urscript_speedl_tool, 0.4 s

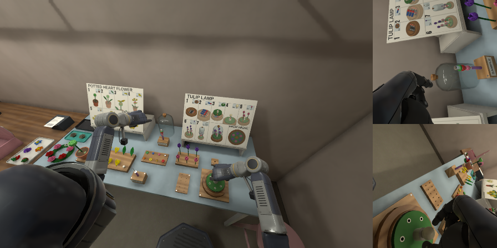R 162 674 263, -4 97 26, -100 -2 -8, 19, tips 17 23 124, 15 70 125, 7 44 64, -10 42 57, -22 41 52. L -269 517 524, -27 77 58, -91 0 -42, 72, tips 15 12 123, 16 -105 124, 6 -44 75, -10 -40 66, -22 -39 60. Base. Camera 1572, 0 71 71, 100 0 0

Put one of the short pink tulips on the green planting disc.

speedl(in_tool([-0.096, 0.055, -0.088, -0.02, -0.10, -0.12]), a=5) # right
rq_move(203) # right
set_thumb([0.000, 0.000, 0.000]) # right
set_index([0.000, 0.000, 0.000]) # right
set_middle([-0.002, 0.004, 0.019]) # right
set_ring([0.000, 0.002, 0.008]) # right
set_little([-0.002, -0.002, 0.006]) # right
speedl(in_tool([0.000, 0.000, -0.001, 0.00, 0.00, 0.00]), a=5) # left
rq_move(64) # left
set_thumb([0.000, 0.000, 0.000]) # left
set_index([0.000, 0.000, 0.000]) # left
set_middle([0.000, 0.000, 0.000]) # left
set_ring([0.000, 0.000, 0.000]) # left
set_little([0.000, 0.000, 0.000]) # left
set_base([0.000, 0.000, 0.000])
